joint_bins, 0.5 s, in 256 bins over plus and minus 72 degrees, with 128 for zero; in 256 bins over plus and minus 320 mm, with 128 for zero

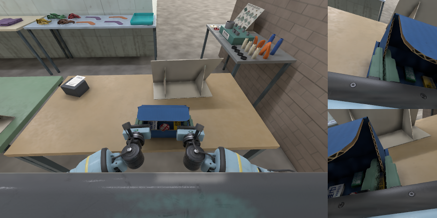R joints 36 31 -72 112 -46 -74 87, 470 -116 941, 99 -3 -15, -3 -100 -2, 12. L joints 32 29 -66 113 -47 -70 86, 475 115 946, 99 2 -15, 2 -100 6, 2. Torso joints 512. Base. Head 0 49. Camera 98 0 1434, 66 0 -75, 0 -100 0

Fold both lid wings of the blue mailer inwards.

128 128 128 128 128 128 128 70 128 128 128 127 126 128 129 1 128 128 128 128 128 128
